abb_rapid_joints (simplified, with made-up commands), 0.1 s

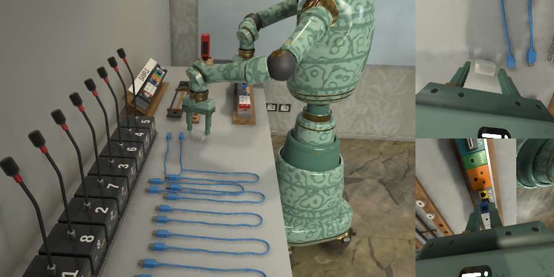R joints 71 -1 -89 99 104 -116 38, 327 81 897, 0 1 -100, -99 -16 0, 19. L joints 45 67 -54 90 99 -93 -58, 437 456 841, 0 0 -100, 97 -26 0, 63. Torso joints 346. Base. Camera 124 1687 1474, 19 -86 -47, -97 -23 1
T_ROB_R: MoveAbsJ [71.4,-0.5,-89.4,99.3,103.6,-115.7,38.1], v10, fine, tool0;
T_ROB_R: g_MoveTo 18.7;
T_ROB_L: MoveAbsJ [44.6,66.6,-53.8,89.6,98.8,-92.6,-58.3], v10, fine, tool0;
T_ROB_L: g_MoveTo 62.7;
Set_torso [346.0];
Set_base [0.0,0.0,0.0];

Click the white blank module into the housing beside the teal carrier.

T_ROB_R: g_MoveTo 0.0;
T_ROB_L: MoveAbsJ [44.4,66.3,-53.8,89.4,98.3,-92.2,-58.5], v30, fine, tool0;
Set_base [0.1,0.1,0.0];
